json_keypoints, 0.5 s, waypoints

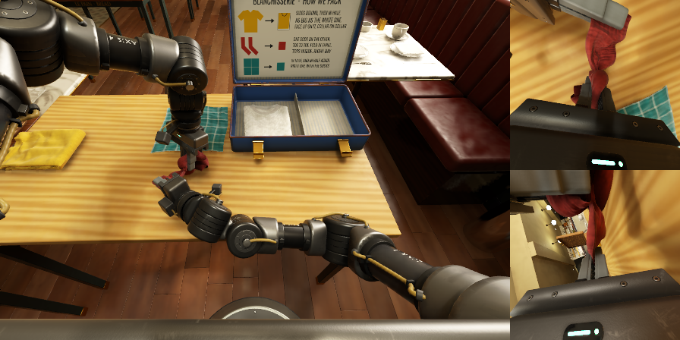R 452 252 82, 61 75 -24, -21 -13 -97, 3. L 526 193 72, -20 16 -97, 61 79 0, 11. Base. Head 0 52. Camera 125 0 558, 61 0 -79, 0 -100 0
{"right": {"points": [378.5, 161.6, 110.5, 454.6, 253.5, 93.5, 449.6, 250.6, 71.0]}, "left": {"points": [549.5, 173.7, 187.7, 535.2, 205.2, 71.7, 516.0, 180.3, 71.6]}, "base": [0.0, 0.0, 0.000], "head": [0.001, 0.909]}

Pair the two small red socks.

{"right": {"points": [382.5, 153.7, 104.8, 461.5, 243.0, 85.7, 450.4, 244.0, 62.2]}, "left": {"points": [547.1, 169.4, 159.1, 531.2, 199.2, 43.2, 515.0, 178.7, 43.1]}}
